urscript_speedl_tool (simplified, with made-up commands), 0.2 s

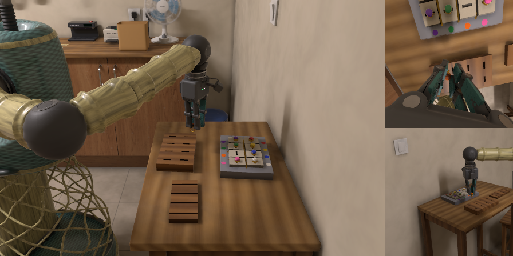R 7 467 980, -1 100 0, -53 0 -85, 14. Camera 571, 0 45 89, 100 0 0

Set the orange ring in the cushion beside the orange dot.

speedl(in_tool([0.165, 0.005, -0.002, 0.00, 0.03, 1.30]), a=5)
rq_move(236)
